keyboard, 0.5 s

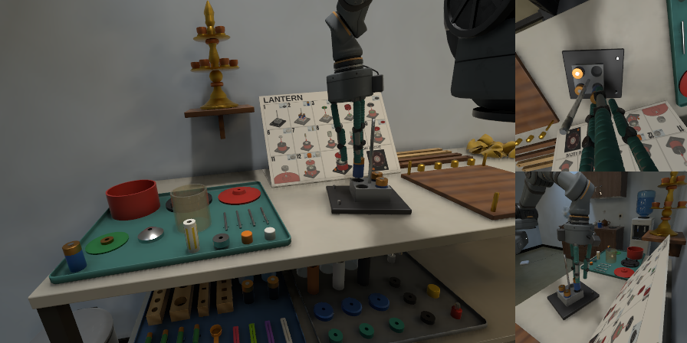R 228 173 626, 9 100 -4, -85 5 -52, 30. Base. Camera 286, -2 30 95, 100 7 0

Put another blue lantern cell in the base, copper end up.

> d1 f11 s2 x8
